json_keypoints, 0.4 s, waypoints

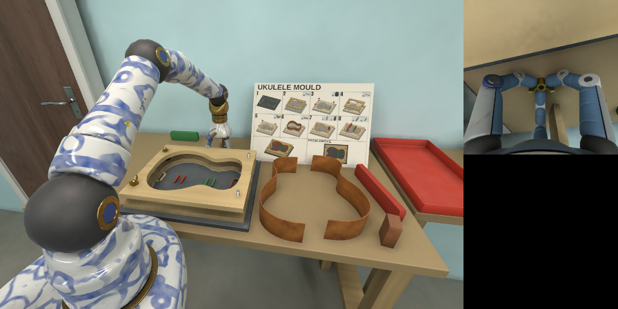R 639 -57 0, 0 0 -100, 68 74 0, 17, tips 0 -16 133, 15 8 133, -16 8 133. Base. Camera -117 -280 463, 84 20 -51, 21 -98 -4
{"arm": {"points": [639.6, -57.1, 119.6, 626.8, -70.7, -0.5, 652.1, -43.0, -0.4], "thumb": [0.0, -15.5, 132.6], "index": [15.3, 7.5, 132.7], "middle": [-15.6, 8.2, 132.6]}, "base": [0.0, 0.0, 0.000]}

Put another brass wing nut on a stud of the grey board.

{"arm": {"points": [639.0, -57.9, 125.2, 631.2, -66.0, 5.2, 646.5, -49.3, 5.3], "thumb": [0.0, -10.2, 128.8], "index": [4.3, 3.5, 125.7], "middle": [-4.6, 3.2, 126.6]}}
